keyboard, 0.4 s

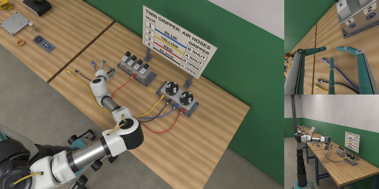R -238 1046 632, -5 61 79, 5 79 -61, 44, tips 0 -28 200, 24 14 200, -24 14 200. Camera 1998, 0 92 38, 100 -1 0

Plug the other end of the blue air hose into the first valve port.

> a52 f16 w31 k1 q10
